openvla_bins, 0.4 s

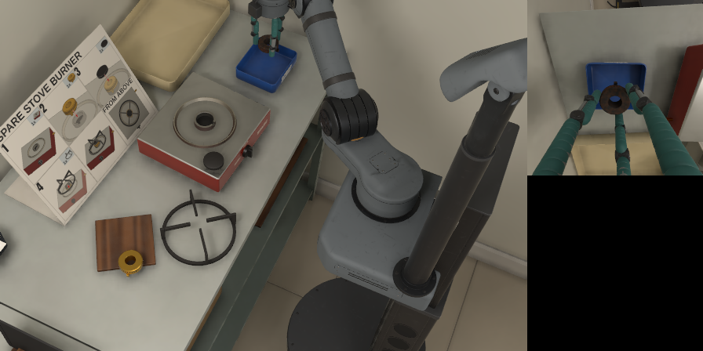R 14 -372 2042, -4 56 83, 26 81 -53, 57. Base. Camera 1608, 4 -55 -83

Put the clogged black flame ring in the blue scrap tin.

127 156 170 128 128 128 86 128 128 128
